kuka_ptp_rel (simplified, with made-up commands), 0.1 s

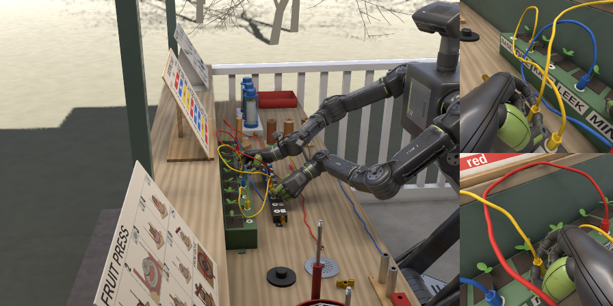R joints 60 20 -81 70 -3 -55 145, 704 -79 93, 64 46 -61, 65 -75 12, 1, tips 19 36 105, 19 59 107, 6 45 62, -10 44 55, -22 42 50. L joints 50 7 -81 77 -12 -87 157, 600 8 50, 73 -29 -63, -40 -91 -5, 1, tips 19 -35 105, 19 -58 108, 7 -45 63, -10 -43 56, -22 -42 51. Torso joints 402. Base. Camera 811 1560 886, -4 -92 -40, -100 5 -2

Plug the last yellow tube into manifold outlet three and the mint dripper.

R: PTP_REL {A1 -0.52, A2 -0.23, A3 -0.17, A4 -0.54, A5 -1.80, A6 0.28, A7 0.90}
R: GRIP(0.0)
L: PTP_REL {A1 -0.17, A2 -0.32, A3 -0.62, A4 -0.78, A5 -0.79, A6 -0.13, A7 -0.01}
L: GRIP(0.0)
